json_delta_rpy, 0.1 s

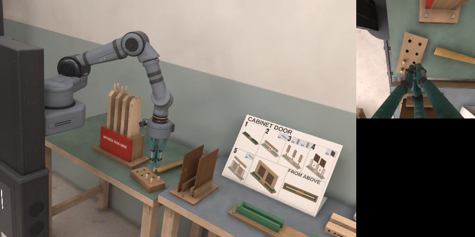R 361 -276 812, 0 0 -100, 70 71 0, 8. Base. Camera -655 -1073 1503, 77 54 -34, 60 -79 12

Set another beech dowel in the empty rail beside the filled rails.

{"arm": {"position": {"x": 3.8, "y": 10.0, "z": 19.1}, "rotation": {"roll": -0.1, "pitch": -0.1, "yaw": 0.7}, "grip": 0.00}}
